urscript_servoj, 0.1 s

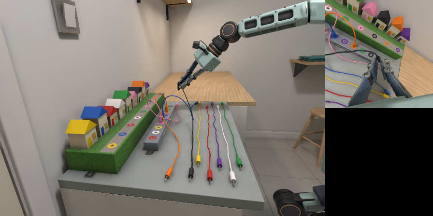R joints 20 13 -2 87 16 38 -74, 655 -194 135, 69 -9 -72, 47 -70 54, 10. Torso joints 43. Base. Camera 559 659 303, 21 -93 -31, -98 -21 -5
servoj([0.3454, 0.2236, -0.0328, 1.5173, 0.2838, 0.6681, -1.2907])
rq_move(236)
set_torso([0.043])
set_base([0.000, 0.000, 0.0000])

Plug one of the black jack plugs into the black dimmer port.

servoj([0.2998, 0.2202, -0.0582, 1.5581, 0.3164, 0.5504, -1.0720])
rq_move(255)
